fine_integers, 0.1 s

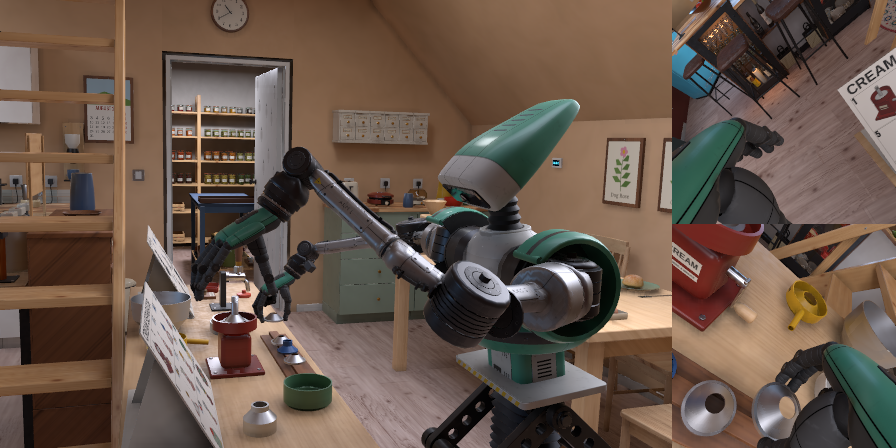R 389 -692 81, 1 -2 -100, 100 1 1, 54, tips 15 12 125, 24 81 126, 7 81 126, -10 41 60, -21 40 55. L 604 134 362, 0 0 -100, -100 0 0, 96, tips 15 12 123, 21 -106 124, 4 -106 125, -13 -107 122, -28 -104 102. Base. Camera 731 1149 598, -27 -95 -12, -96 27 2
38931,-69193,8115,21942,22205,-121,5400,1550,1180,12468,2407,8098,12578,656,8062,12566,-962,4072,6030,-2100,4024,5488,60368,13446,36219,22218,-22194,-4,9600,1513,1200,12309,2107,-10566,12423,401,-10620,12530,-1250,-10690,12154,-2810,-10439,10220,0,0,0

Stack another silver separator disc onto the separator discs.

40770,-66618,12273,21651,22492,-118,3907,1555,1719,12439,2385,7960,12570,657,7744,12547,-968,4146,5981,-2035,4042,5491,60411,13469,36188,22216,-22190,5,9600,1513,1199,12309,2107,-10566,12423,401,-10620,12530,-1250,-10690,12154,-2810,-10439,10220,0,-14,-1
